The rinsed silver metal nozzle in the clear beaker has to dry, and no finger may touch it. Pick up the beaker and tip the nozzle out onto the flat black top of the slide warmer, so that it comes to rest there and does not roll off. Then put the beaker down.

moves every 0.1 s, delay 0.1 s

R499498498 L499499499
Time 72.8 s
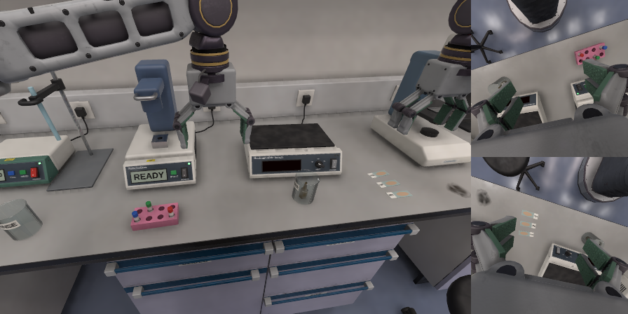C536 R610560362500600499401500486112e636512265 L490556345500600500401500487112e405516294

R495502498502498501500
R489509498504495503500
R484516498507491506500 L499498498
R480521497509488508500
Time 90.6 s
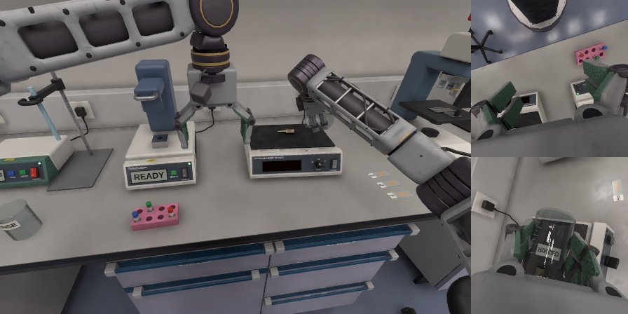C536 R571581420541578547503550414065e604567315 L490556345500600500401500487112e405516293

R490496472498497519500
R489497471498497519500
R488498470497498519500
R488501469497498519500
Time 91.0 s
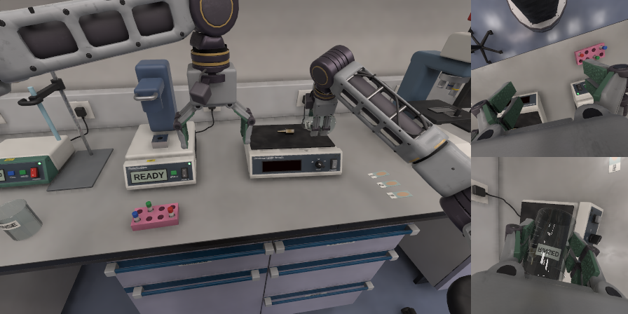C536 R567580409516587546493548412065e613571308 L490556345500600500401500487112e405516293

R488502469497497518500
R488504469497497518500
R488505469497498519500
R488507470496498519500
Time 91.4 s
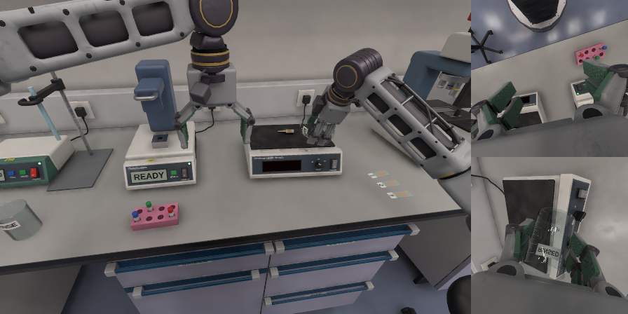C536 R563581398494590544485542411065e621577300 L490556345500600500401500487112e405516293

R489508471496497519500
R489510473496497519500
R490511475496497519500
R490512476496497518500
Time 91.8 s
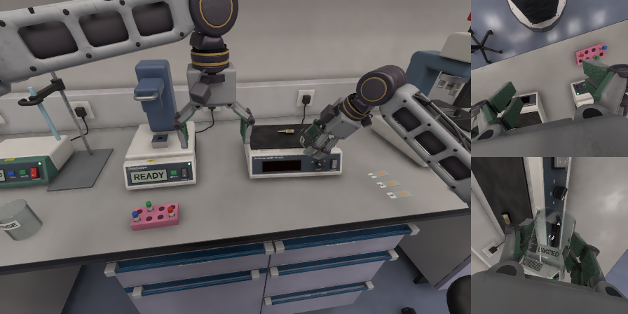C536 R558585384465586538477531408065e629582289 L490556345500600500401500487112e405516293

R491513478496497518500e515507472
R492515480496497519500e513508472
R493515482496498519500
R494517484496498518500
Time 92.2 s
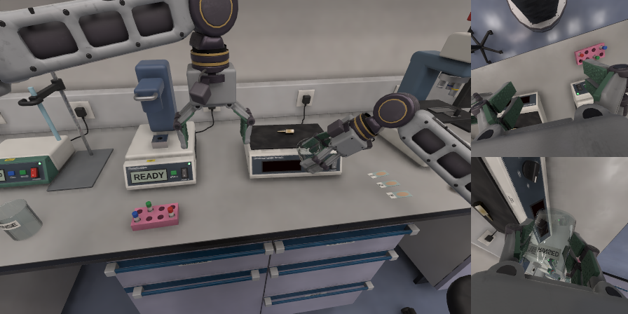C536 R554591376442575532474519406065e636585277 L490556345500600500401500487112e405516294

R495517487496497518500
R496518489495497518500
R496519491495498517500
R497523492497499511500
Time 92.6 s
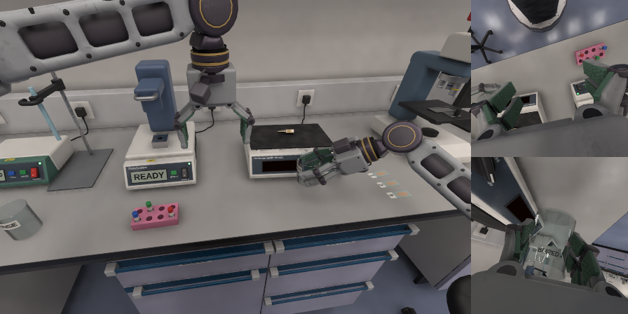C536 R552599370423558525473506404065e637592267 L490556345500600500401500487112e405516294

R498527494499499505500
R498522496
R498517497500500500500
R499511498
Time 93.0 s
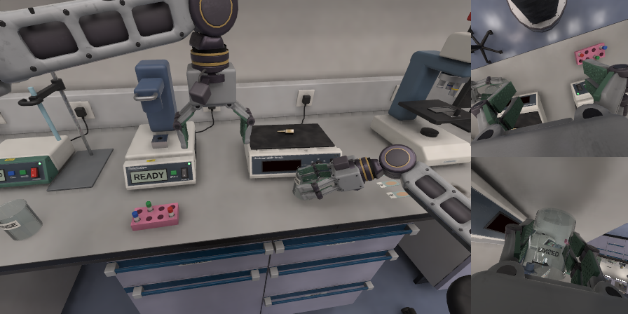C536 R552609368416550522475500403065e635599262 L490556345500600500401500487112e405516294

R500506499
R500502499
hold
hold
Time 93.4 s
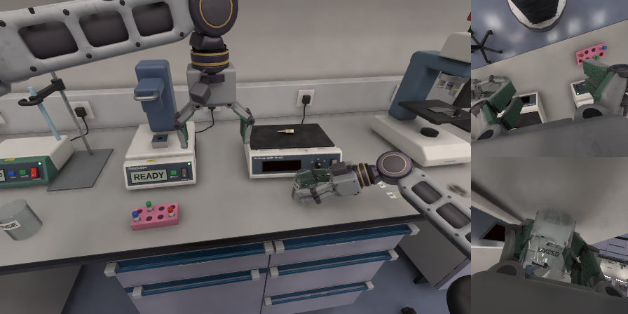C536 R552613368416550522474501403065e634600261 L490556345500600500401500487112e405516294

R499499499500500500529
hold
hold
hold
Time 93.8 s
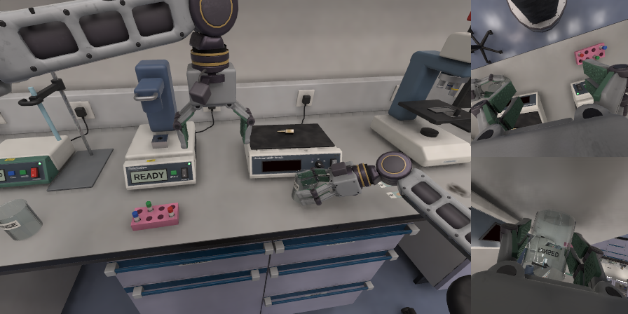C536 R552614368416550522474500403082e634600261 L490556345500600500401500487112e405516294

hold
hold
R506497497500500500517
R517496494
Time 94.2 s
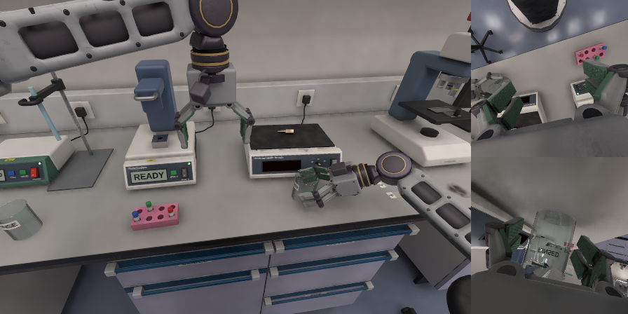C536 R552613368416550522474500403095e634600261 L490556345500600500401500487112e405516294

R528493491
R533488489e511488486
R535482488
R533476489
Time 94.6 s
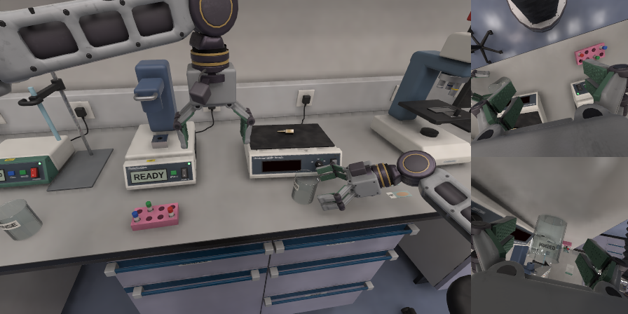C536 R564610364416550523474500403112e638597256 L490556345500600500401500487112e405516294

R527474491
R520475493
R512481495
hold
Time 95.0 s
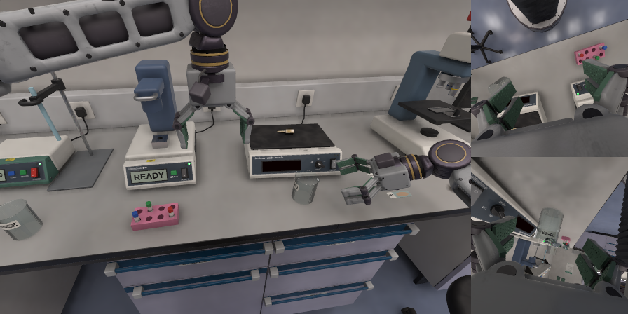C536 R575601362417550523474500404112e640593252 L489556345500600500401500487112e405516294

hold
R499498499
hold
hold
